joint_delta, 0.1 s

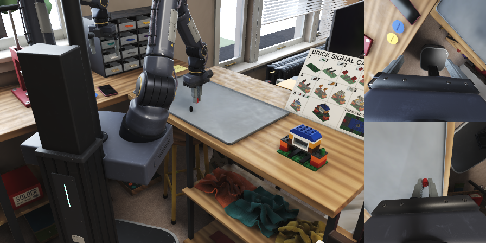R joints -31 37 -47 114 11 35 107, 412 -247 91, 1 0 -100, -83 55 0, 14. L joints -20 17 -9 97 -18 71 19, 433 187 268, 0 0 -100, 0 -100 0, 110. Torso joints 527. Base. Camera -863 -585 700, 84 27 -48, 29 -96 -3

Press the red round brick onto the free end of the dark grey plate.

R559448483520462497443486 L500500500501499499501500 B500500500
